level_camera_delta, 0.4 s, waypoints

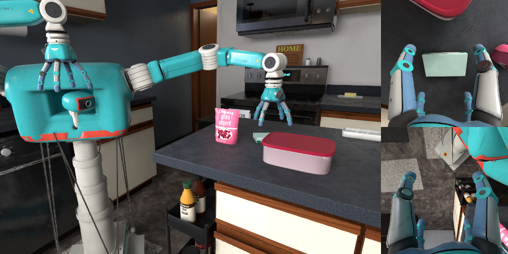R -398 61 725, -1 100 0, 98 1 19, 126, tips 0 -73 123, 72 0 123, 0 72 123, -72 0 123. L 309 215 844, 2 100 -2, -77 0 -63, 126, tips 0 73 123, 73 0 123, 0 -73 123, -73 0 123. Camera 299, -1 27 96, 100 2 0

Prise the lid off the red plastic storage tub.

R500500500500500500500 L510450430494522483500t500499500i500500500m500500500r500500500
